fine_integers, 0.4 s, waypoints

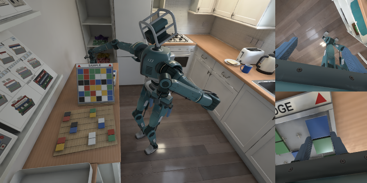R 393 -680 64, -2 0 -100, -44 -90 1, 46. L 271 401 296, 0 0 -100, 34 -94 0, 110. Base. Camera 682 816 876, -41 -67 -62, -87 49 4
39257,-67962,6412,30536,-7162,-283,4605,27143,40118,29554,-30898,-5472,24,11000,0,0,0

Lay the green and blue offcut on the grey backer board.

39073,-68717,5220,30550,-6886,-168,3613,27107,40119,29552,-30897,-5471,24,11000,1,-2,0
